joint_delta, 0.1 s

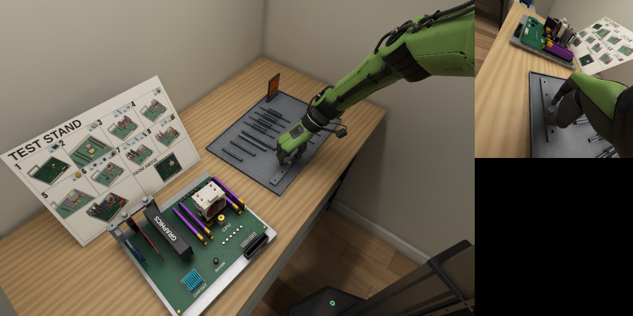R joints -50 45 48 39 49, 16 -553 29, 1 0 -100, 100 -8 1, 14, tips 15 26 124, 15 66 125, 6 44 74, -10 41 66. Torso joints 919. Base. Camera 390 -117 730, -25 -57 -78, -91 41 0

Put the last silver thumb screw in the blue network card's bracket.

R501499498500499493t500505500i500496500m500500500r500500500 B500500500
